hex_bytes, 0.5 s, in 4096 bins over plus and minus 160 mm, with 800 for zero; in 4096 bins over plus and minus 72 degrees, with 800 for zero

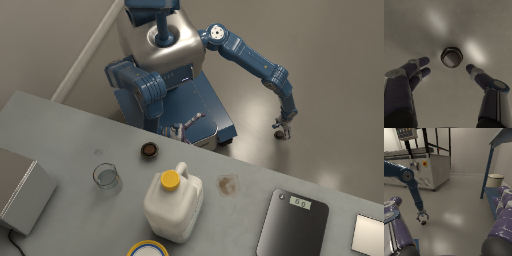R -12 1438 796, 100 -1 -1, -1 -1 -100, 126, tips 0 -94 132, 12 94 134, -12 92 134. L 418 1972 1093, -1 100 0, -41 0 91, 70, tips 0 44 145, 12 -43 146, -12 -43 146. Camera 2036, -4 87 50, 100 5 0

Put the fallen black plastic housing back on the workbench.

80080080080080080000080080080080080080080080080082489093C80D7FA7FE8158007E37FD80081C80B80081A80B
